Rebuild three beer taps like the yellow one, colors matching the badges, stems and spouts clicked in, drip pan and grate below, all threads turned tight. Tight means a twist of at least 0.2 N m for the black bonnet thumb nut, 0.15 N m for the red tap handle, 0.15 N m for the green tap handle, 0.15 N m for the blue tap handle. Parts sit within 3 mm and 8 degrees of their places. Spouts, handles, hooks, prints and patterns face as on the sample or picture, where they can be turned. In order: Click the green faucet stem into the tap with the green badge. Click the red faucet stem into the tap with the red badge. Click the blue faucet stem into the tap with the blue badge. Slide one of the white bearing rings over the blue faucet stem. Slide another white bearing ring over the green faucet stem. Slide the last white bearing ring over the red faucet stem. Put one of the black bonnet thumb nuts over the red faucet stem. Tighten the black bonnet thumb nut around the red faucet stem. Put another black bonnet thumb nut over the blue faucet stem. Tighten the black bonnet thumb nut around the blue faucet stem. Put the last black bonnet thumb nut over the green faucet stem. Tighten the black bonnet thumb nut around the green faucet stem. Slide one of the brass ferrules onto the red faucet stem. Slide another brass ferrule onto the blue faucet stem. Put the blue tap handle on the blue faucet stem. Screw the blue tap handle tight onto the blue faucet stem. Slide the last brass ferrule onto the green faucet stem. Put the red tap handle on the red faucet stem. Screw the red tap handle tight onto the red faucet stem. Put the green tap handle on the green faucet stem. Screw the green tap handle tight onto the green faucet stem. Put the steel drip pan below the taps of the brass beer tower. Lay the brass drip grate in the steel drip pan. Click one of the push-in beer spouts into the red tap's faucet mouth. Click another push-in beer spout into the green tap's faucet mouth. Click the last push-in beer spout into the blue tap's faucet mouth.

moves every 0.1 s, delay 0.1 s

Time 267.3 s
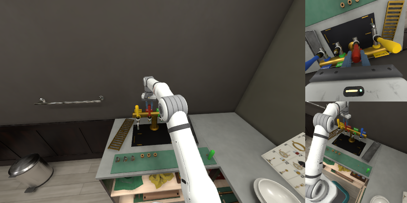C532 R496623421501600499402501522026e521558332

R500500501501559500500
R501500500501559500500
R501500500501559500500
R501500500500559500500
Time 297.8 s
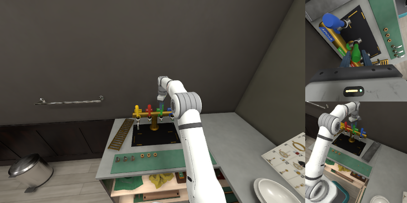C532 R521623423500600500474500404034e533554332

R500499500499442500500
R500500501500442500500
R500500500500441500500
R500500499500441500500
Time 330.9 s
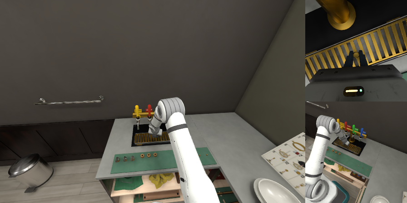C532 R510694408507594533598499480019e521564336

hold
hold
hold
hold
R500493498
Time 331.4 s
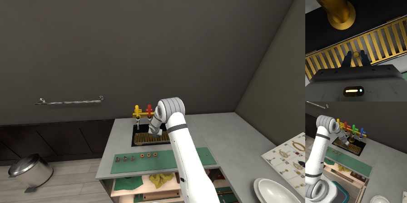C532 R510694408507594533598499480028e521563336

R498486494
R489478486499499500500
R478475477497497501500
R463481470495496501500
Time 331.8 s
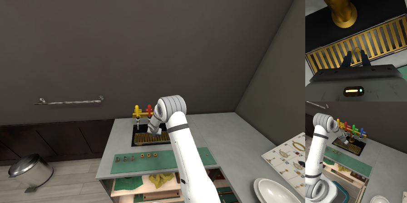C532 R506686402506595532598500482028e519556330

R453490466494495501500
R447495465493494501500
R447496465492493501500
R448495464492493501500
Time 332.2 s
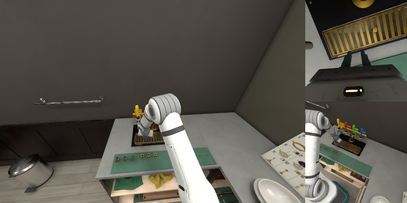C532 R485682388503597523600500491028e509553323

R448495464492493500500
R447495465493494500500
R447496465493494501500
R448496464492494501500
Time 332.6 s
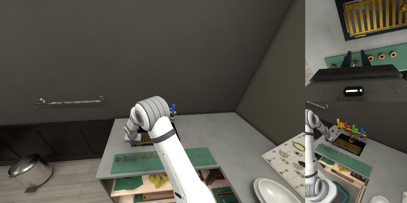C532 R462680373501599513600499500028e499553316

R449495465492493500500
R452495467493494500500
R458496471494495500500
R470497479495496500500
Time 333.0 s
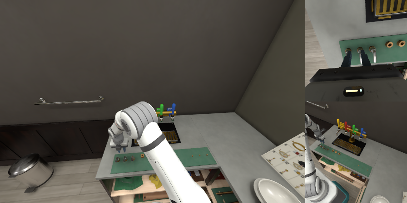C532 R444679360500600504600499508028e491555311

R482498487
R492499495499499500500
R498499499
hold
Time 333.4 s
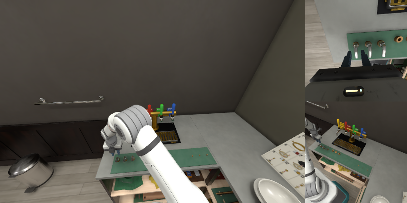C532 R437678355501600500599499511028e486556309

R500500500
R500501500
R500507500500501500500
R500514500500502500500
R500521500
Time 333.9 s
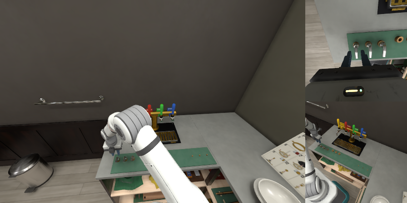C532 R437679355501600500599499511028e486557309

R500525500
R500523500
R500518500
R500509500
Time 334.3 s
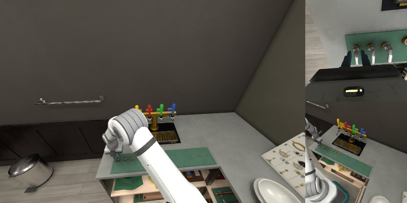C532 R437689355501600500600499509028e483563312

hold
hold
R500500500500500500471
hold
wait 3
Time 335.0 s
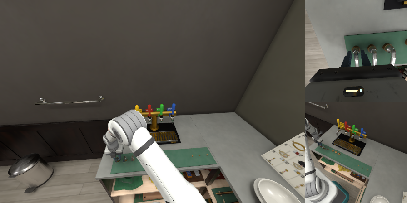C532 R437691355501600500600499509028e482564313

hold
hold
hold
hold
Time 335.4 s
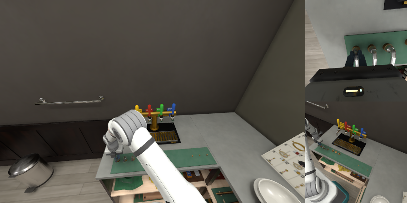C532 R437691355501600500600499509013e482564312

hold
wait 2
R500493499
R501485500500501501500
R505473504503501505500
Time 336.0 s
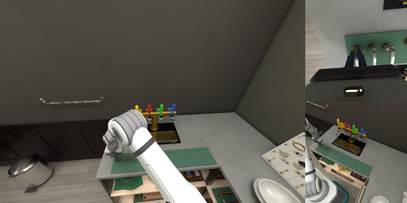C532 R437688355500600500600500509012e483562312

R510467510507500509500
R519471518512501513500
R526481524516502515500
R530487527519502515500
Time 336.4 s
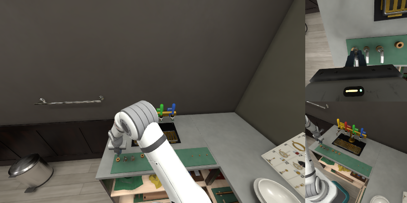C532 R444677362483597516598516509012e495550308

R531487527520502514500
R532487527522502511500
R533486528523503509500
R534486529524504506500
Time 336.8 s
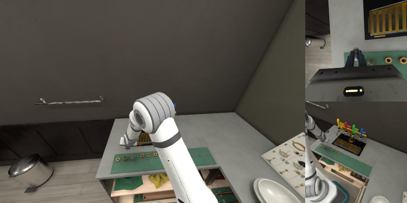C532 R456673372469585542595528513012e503544308

R535486528525504504500
R535486528526505502500
R535485527527505500500
R535485527527506498500
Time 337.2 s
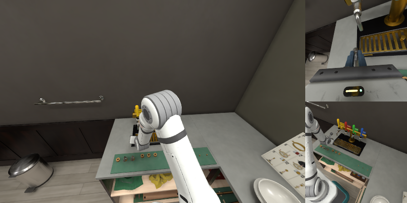C532 R470667384468563571594528517012e508544311

R536485526528506496500
R536484526528507494500
R536484525528508493500
R533485522527509493500
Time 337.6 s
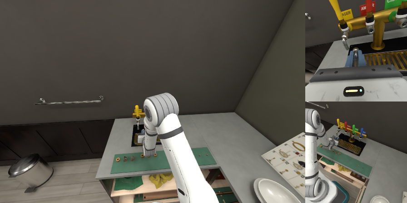C532 R486660395479531593597514518012e508550319

R529487518524508493500
R521490513517507494500
R513493508511504496500
R506496503506502498500
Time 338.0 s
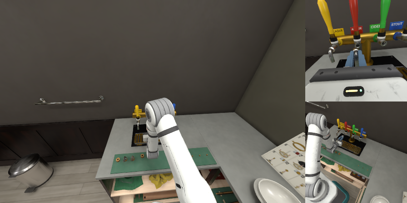C532 R497655402491502600600500509012e508562330

R502499501502501500500
hold
R499500500
hold
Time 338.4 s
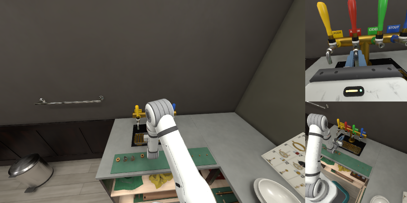C532 R498655403492501600600500508012e508563331

hold
R499500504
R499500508
R499501510
R499500510
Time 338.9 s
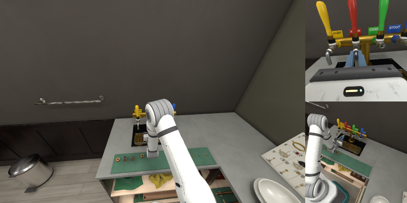C532 R497655404492501600600500508012e508563331

R499499510
R500499509
R500500508
R499500507
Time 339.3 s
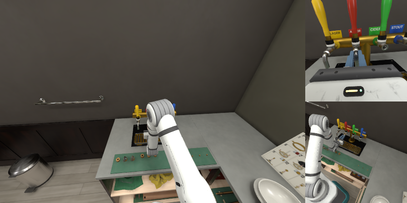C532 R497655409492501600600500508012e509564332

R499500508
R499500510
R499500510
hold
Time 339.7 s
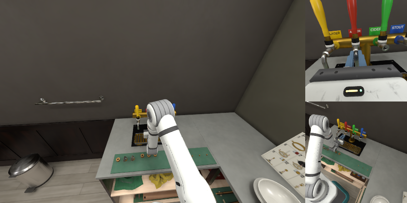C532 R497655410492501600600499508012e509564333

hold
R499500507
R500500504
R500500501
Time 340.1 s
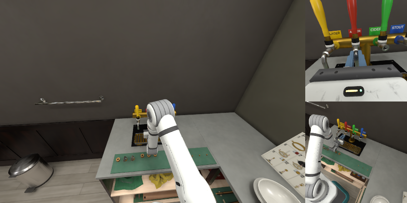C532 R497655410492500600600499508012e509564333

R500500498
hold
hold
R500500497500500500511
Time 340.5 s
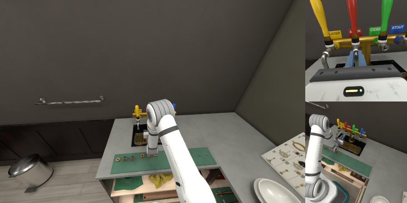C532 R497655409492501600600500508012e509564332

hold
hold
R500499500
hold
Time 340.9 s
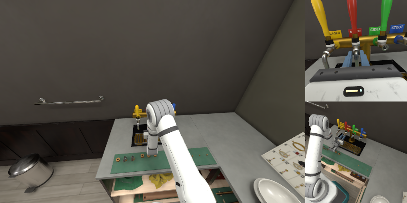C532 R497655409492501600600499508023e509564332

hold
hold
R501500493
R501501485499499500500
R498503472493497500500
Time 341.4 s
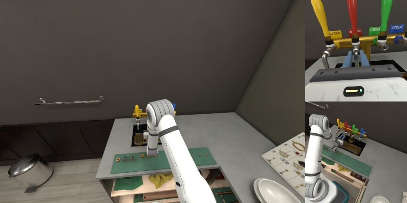C532 R497655407492501600600500508023e509563331

R493506463486495500504
R484509464479493503500
R475513472475493506500
R471515478473493507500
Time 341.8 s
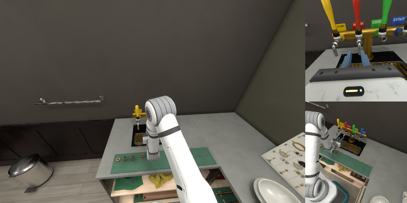C532 R492658393483523596599505516027e509552321

R470516479472494507500
R471514478473494505500
R472514478474495503500
R472514478474496501500
